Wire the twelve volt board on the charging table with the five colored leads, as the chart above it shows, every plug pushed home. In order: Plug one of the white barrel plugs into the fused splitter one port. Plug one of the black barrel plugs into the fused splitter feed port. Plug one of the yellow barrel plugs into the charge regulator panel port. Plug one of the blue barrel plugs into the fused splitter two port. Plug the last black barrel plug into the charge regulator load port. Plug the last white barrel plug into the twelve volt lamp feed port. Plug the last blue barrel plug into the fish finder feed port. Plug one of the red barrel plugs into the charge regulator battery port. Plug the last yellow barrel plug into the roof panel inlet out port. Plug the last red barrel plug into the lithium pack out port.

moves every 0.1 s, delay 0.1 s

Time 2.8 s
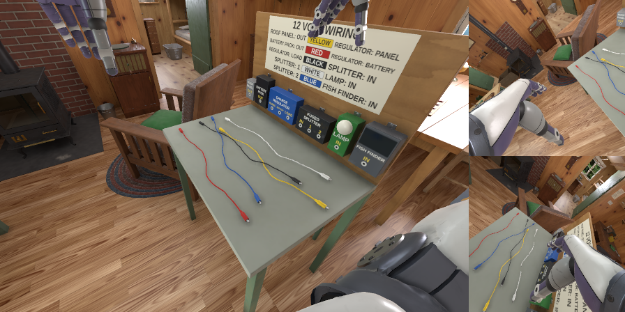C540 R554517372500600500448500585096t515488623i521606624m504606625r487607622l472604602e610513298 L446520336500600500553500415096t515512623i521394624m504394625r487393622l472396602e409501255 E468540

hold
Lm500502500
Li498500500m500519499r500511501l500502501
Li496500500m500544485r500542494l502524507
Li495500500m502555462r502564467l506554496
Lm502542456r503552448l507562468
Li498500500m502519468r502523455l504538454
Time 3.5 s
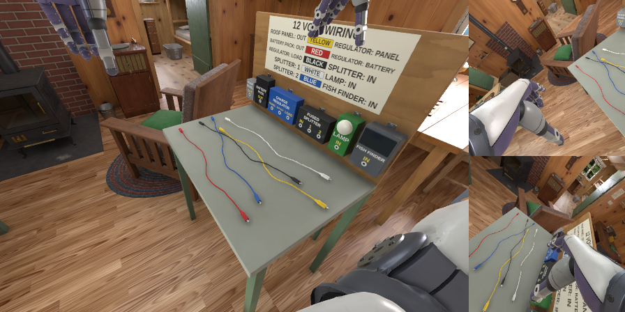C540 R554517372500600500448500585096t515488623i521606624m504606625r487607622l472604602e610513298 L446520336500600500553500415076t515512623i517395624m505447600r488449604l476436606e409501255 E468540

Lm501505487r501503476l502512463
Lm500501494l500499483
Lt500499500i500501500m500500495r500500496l501500495
L492500500500498500500t500488501i500511501l500500498
L480500501501495499500t500486501i500512501
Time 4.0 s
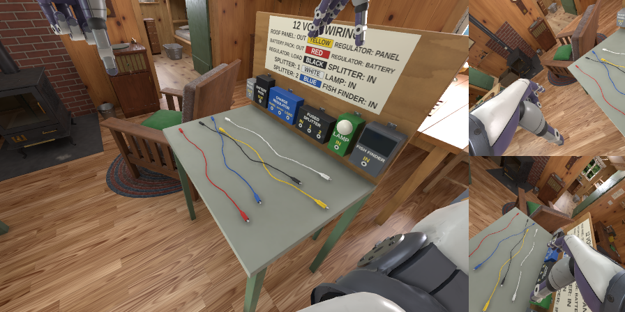C540 R554517372500600500448500585096t515488623i521606624m504606625r487607622l472604602e610513298 L446520336500600500553500415070t515511623i516396624m506457575r490460567l479461561e409501255 E468540

L465500502503489497500t500486499i500515495l500500499
L454500502505484496500t500489493i500514488
L448500502506480497500t500487485i500514483
L447499502506479497500t501490485i501511488e485502488
L447499502506480497500t501489489i501510494e486502488
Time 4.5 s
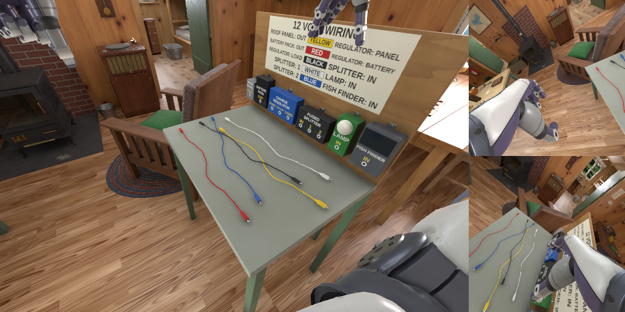C540 R554517372500600500448500585096t515488623i521606624m504606625r487607622l472604602e610513298 L425520338504600508573502432034t516488614i516421611m506457574r490460566l478461560e402503251 E468540

L447499502506480497500t501489495i501509499
L446500502506479498500i501505500
L446500502507479499500t500497499i500503500
L446500502507480499500
L447499502507480499500t500501500i500501500e496503498
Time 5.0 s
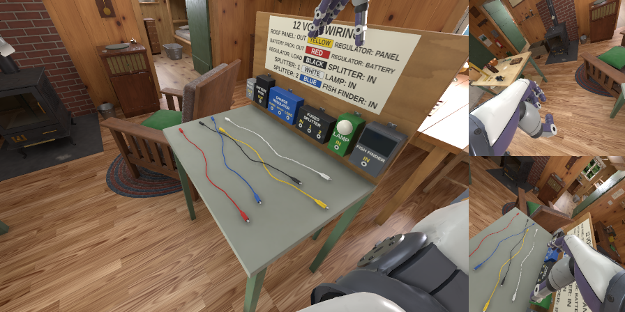C540 R554517372500600500448500585096t515488623i521606624m504606625r487607622l472604602e610513298 L399520339504598520592504460017t517476607i517431608m506457574r490460566l478461560e395505246 E468540

L447499502507479500500e498502500
L447499502507479501500t500496499i501506498m500500499r500500499l501500499e500503504
L449500503507480501500t500498500i500501500m500500501r500501500l501500500
L450500503507479501500t501494498i501505498m500500499r500500499l500500499
L457500502506481501500t501500501i500497501m500500501r500500501l500500501
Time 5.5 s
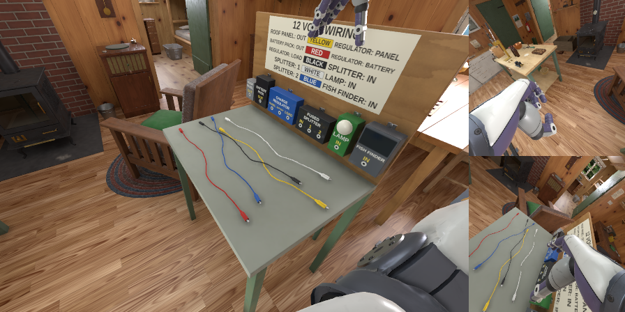C540 R554517372500600500448500585096t515488623i521606624m504606625r487607622l472604602e610513298 L368519341494594533600506501014t517475606i517434607m506457574r490460566l479461559e394508247 E468540

L468500502505485502500
L481500501503491502500t500502501i499497501
L493500500
L498500500
hold
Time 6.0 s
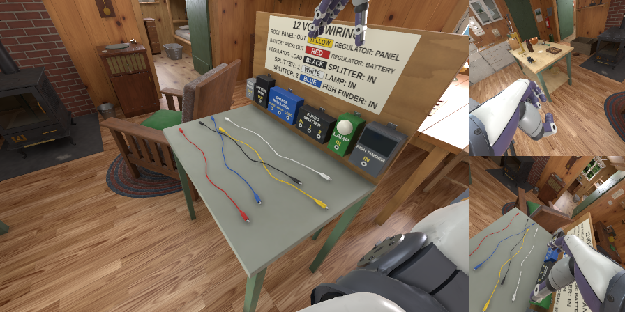C540 R554517372500600500448500585096t515488623i521606624m504606625r487607622l472604602e610513298 L356519341486592536598507520015t517474606i517432608m506457574r490460566l479461560e397510252 E468540

hold
R500498500 L501498500
R500492500e500492500 L500492500e501490499
R500484500e500484500 L500484500e500482499
R500477499e500478500 L501477500e500477500
R500473499e499475500 L501474499e502476502
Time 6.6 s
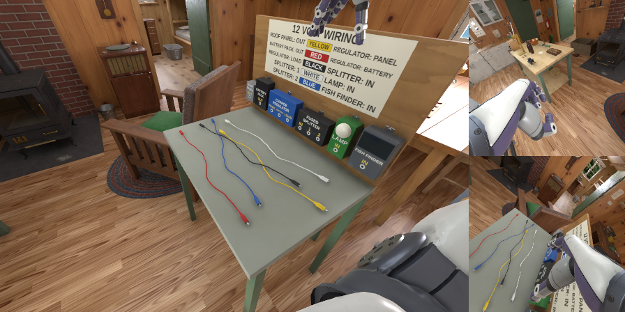C540 R554517372500600500448500585096t515488623i521606624m504606625r487607622l472604602e610514298 L356519341485592536598508520015t517474606i517432608m506457574r490460566l479461560e397511252 E468540

R500472500e498474499 L500472500e504476502
R500477501e499476499 L500476500e502478501
R500480500e500479500 L500480501e500479500
R500480500e501480500 L500480500e499479500
R500479500e501480500 L500479500e499479500
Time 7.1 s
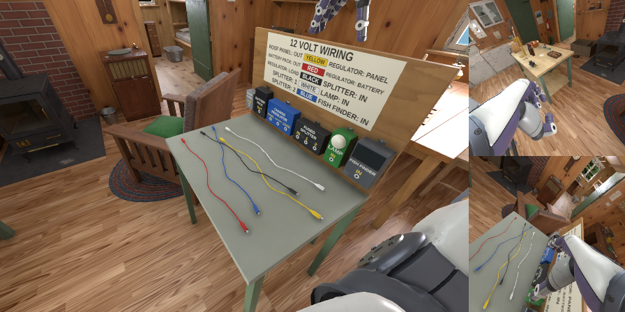C540 R554515372500600500448500585096t515488623i521606624m504606625r487607622l472604602e609513297 L356517341486592536598508520015t517474606i517432608m506457574r490460566l479461560e398510253 E468540

R500479500e500479500 L500478500e500478500
R500480500e500479500 L500480500e500479500
R500484500e502482500 L500484500e497481498
R500491500e503489501 L500491500e496487497
hold
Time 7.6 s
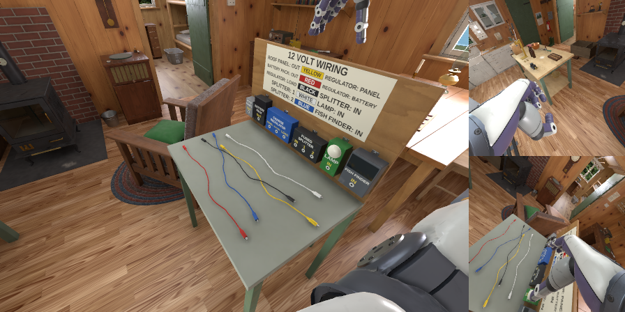C540 R554517372500600500448500585096t515488623i521606624m504606625r487607622l472604602e609513298 L356518341486592536598508520015t517474606i517432608m506457574r490460566l479461560e398510253 E468540

hold
hold
hold
hold
B500499497
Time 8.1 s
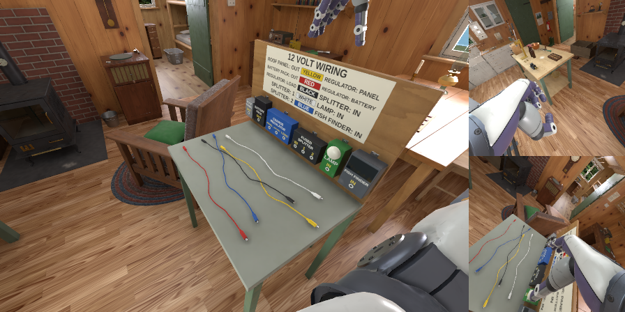C540 R554517372500600500448500585096t515488623i521606624m504606625r487607622l472604602e610513298 L356519341486592536598508520015t517474606i517432608m506457574r490460566l479461560e397510252 E468540

L500500500 B500495491
B500490482
B500484472
B501479462
B501474453
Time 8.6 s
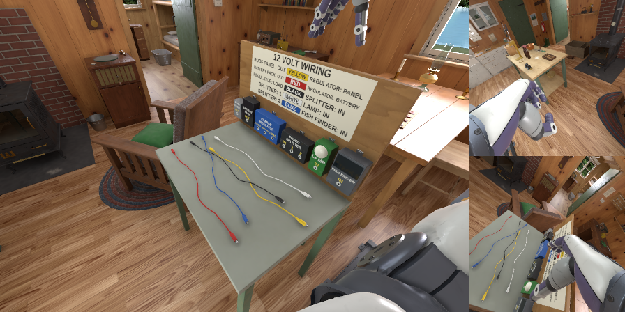C540 R554517372500600500448500585096t515488623i521606624m504606625r487607622l472604602e609513299 L356519341486592536598507520015t517474606i517432608m506457574r490460566l479461560e396510250 E468540

B502470446
B504466439
B506462433
B509458428
B512456424
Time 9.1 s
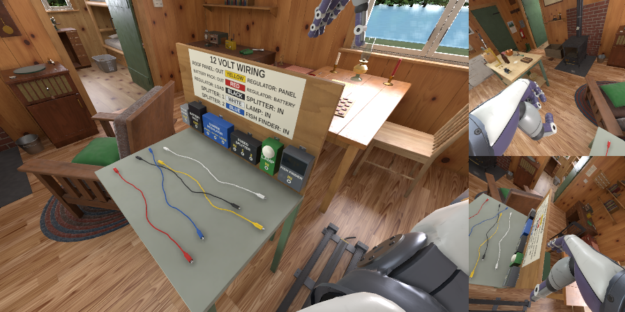C540 R554517372500600500448500585096t515488623i521606624m504606625r487607622l472604602e607513299 L356519341486592536598507520015t517474606i517432608m506457574r490460566l479461560e395510248 E468540

B514454419
B517454418
B521454418
B524456417
B526458418
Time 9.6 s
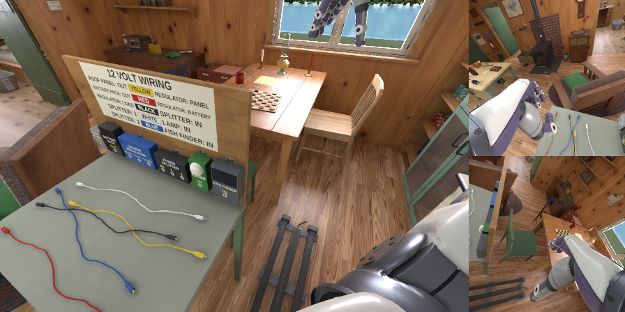C540 R554517372500600500448500585096t515488623i521606624m504606625r487607622l472604602e610513298 L356519341486592536598508520015t517474606i517432608m506457574r490460566l479461560e397510252 E468540

B527461420
B527466426
L501499498501500500500 B527470430
B526474435
B525478441
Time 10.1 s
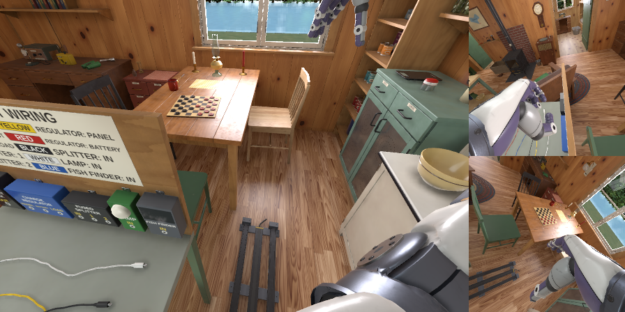C540 R554517372500600500448500585096t515488623i521606624m504606625r487607622l472604602e607513298 L356519341486592536598508520015t517474606i517432608m506457574r490460566l479461560e396510247 E468540

L498500499 B522482449
B519486457
B515490466
B511492475
L499499497 B507495484
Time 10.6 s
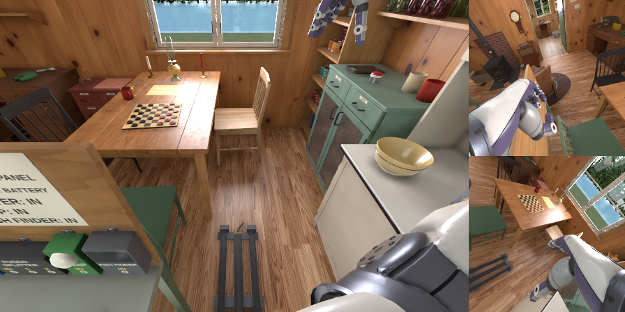C540 R554518372500600500448500585096t515488623i521606624m504606625r487607622l472604602e609513297 L356519341486592536598508520015t517474606i517432608m506457574r490460566l479461560e396510250 E468540

hold
hold
hold
hold
hold
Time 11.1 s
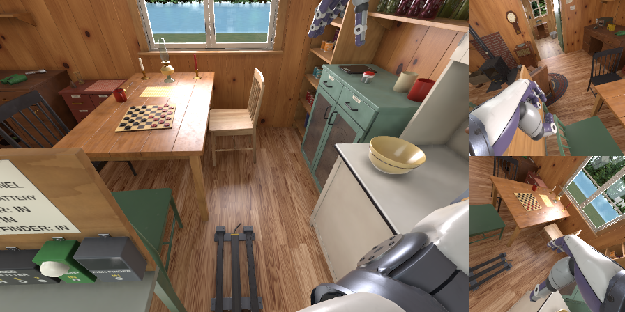C540 R554517372500600500448500585096t515488623i521606624m504606625r487607622l472604602e610513298 L356519341486592537598507520015t517474606i517432608m506457574r490460566l479461560e397510252 E468540

hold
hold
hold
hold
hold
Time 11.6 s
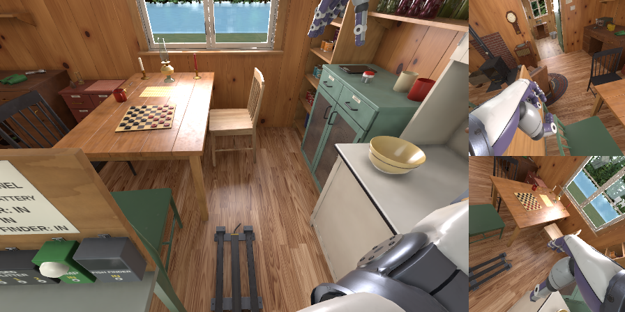C540 R554517372500600500448500585096t515488623i521606624m504606625r487607622l472604602e610513298 L356519341486592537598507520015t517474606i517432608m506457574r490460566l479461560e397510252 E468540

hold
E507501
E526504
E555509
E588514
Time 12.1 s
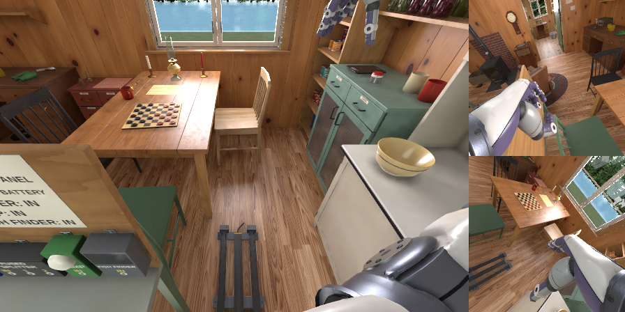C541 R562517369500600500452500588096t515488623i521606624m504606625r487607622l472604602e614513292 L362519349488592537599507514015t517474606i517432608m506457574r490460566l479461560e398509258 E472541

E618518
E640522
E653524
E654524
E645522
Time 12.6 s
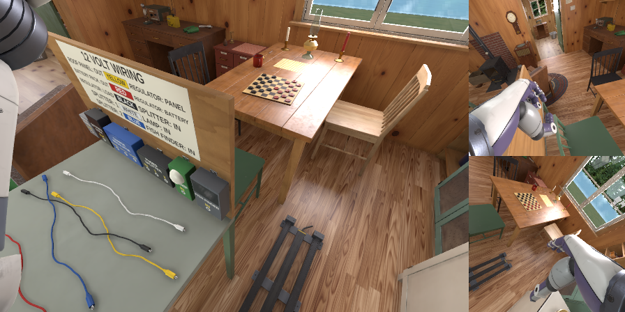C546 R629515313500600500508500600096t515488623i521606624m504606625r487607622l472604602e630511220 L451517405510592538591507458015t517474606i517432608m506457574r490460566l479461560e432507309 E505546

E625519
E597515
E563510
hold
hold
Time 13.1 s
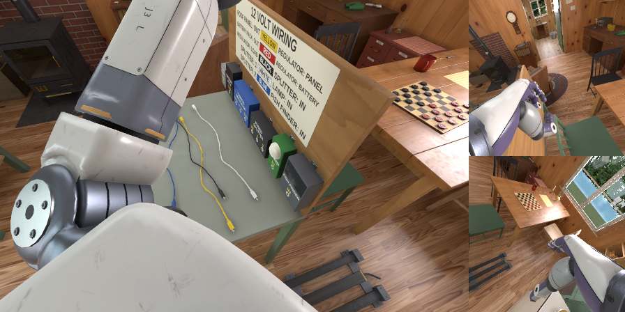C552 R654513218500600500567500574096t515488623i521606624m504606625r487607622l472604602e599509144 L569515400531592524546507412015t517474606i517432608m506457574r490460566l479461560e495505335 E542552

hold
hold
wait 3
Le501505502
Le503511505
Le505515507
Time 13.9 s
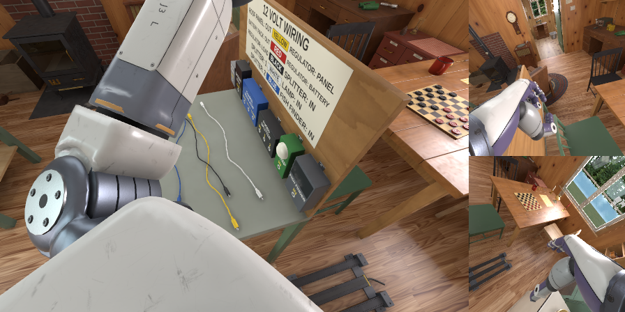C552 R653513214500600500569500572096t515488623i521606624m504606625r487607622l472604602e596509141 L574514398532592523544507411015t517474606i517432608m506457574r490460566l479461560e498506336 E544552

Le506516507
Le507517506
Le508516504
Le509516502
Le510516502
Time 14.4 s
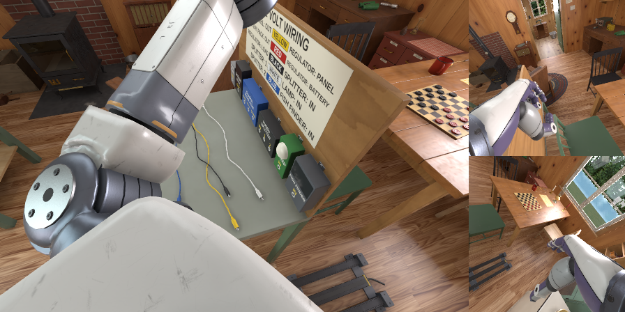C552 R654513214500600500569500572096t515488623i521606624m504606625r487607622l472604602e596509141 L573515398532592523544507410015t517474606i517432608m506457574r490460566l479461560e501514339 E544552

Le511515501
Le511514500
Le512514498
Le512514497
Le513513496
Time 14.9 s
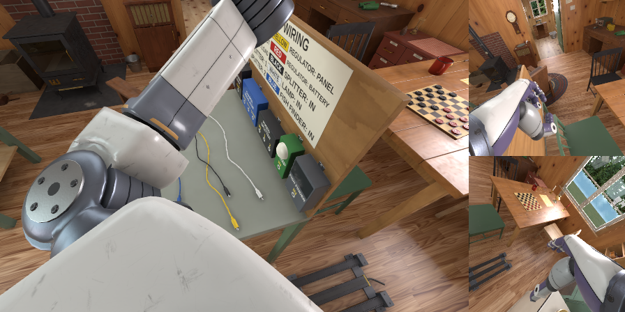C552 R654513214500600500569500572096t515488623i521606624m504606625r487607622l472604602e596509141 L573515398532592523544507410015t517474606i517432608m506457574r490460566l479461560e507522339 E544552

Le513512495
Le514511494
Le514510493
Le514510492
Le514509491
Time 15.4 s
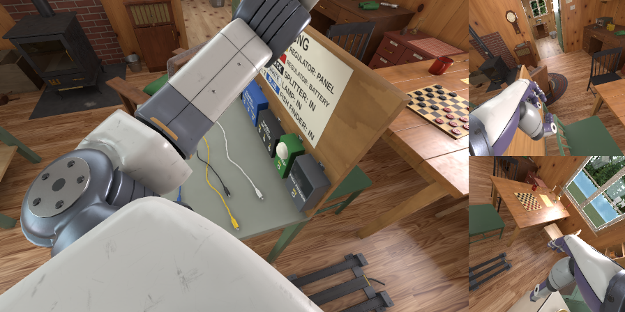C552 R653513214500600500569500572096t515488623i521606624m504606625r487607622l472604602e596509141 L573514398532592523544507410015t517474606i517432608m506457574r490460566l479461560e514528336 E544552

Le514507490
Le514506489
L495500499e511509493
L484500495
L471500492
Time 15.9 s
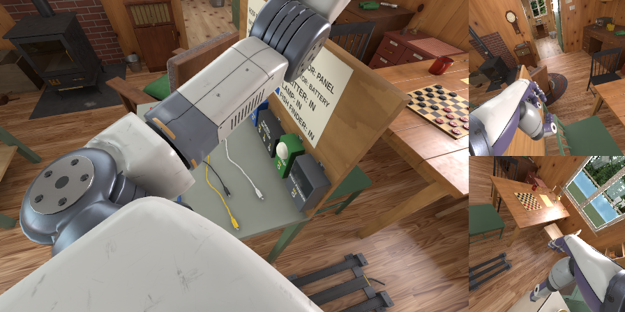C552 R653513214500600500569500572096t515488623i521606624m504606625r487607622l472604602e596509141 L573515398532592523544507410015t517474606i517432608m506457574r490460566l479461560e520532332 E544552

L461499489e503529502
L454499487e520529484
L449500484e528525472
L447501483e523516475
L445501483e516508481
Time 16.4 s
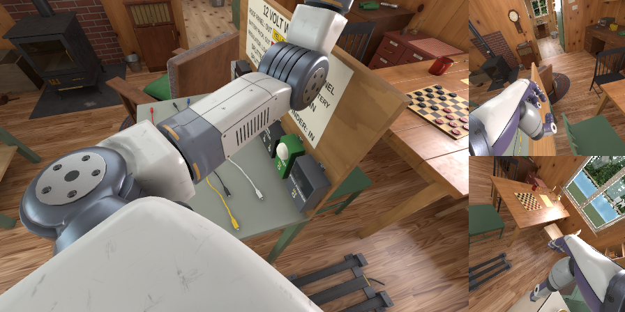C552 R654513214500600500569500572096t515488623i521606624m504606625r487607622l472604602e596509141 L552514392533591523544507410015t517474606i517432608m506457574r490460566l479461560e526546328 E544552

L444501484e512502485
L444501485e508500489
L445499484e505495493
L445499483e503490495
L445498483e500486499
